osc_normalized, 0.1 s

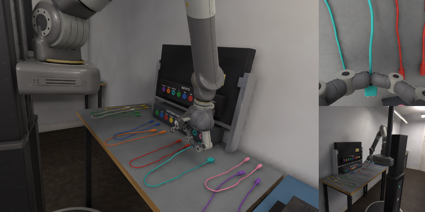R 514 -152 59, 11 13 -99, -7 99 12, 0, tips 0 -13 158, 30 118 163, 0 8 160, -30 118 163. Base. Camera 93 -637 391, 43 85 -28, 90 -42 11

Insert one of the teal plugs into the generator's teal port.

[0.003, 0.033, 0.022, 0.004, -0.006, 0.014, 1.00, 0.000, 0.000, 0.000, 0.000, -0.006, 0.002, 0.000, 0.000, 0.000, 0.000, -0.006, 0.002, 0.000, 0.000, 0.000]
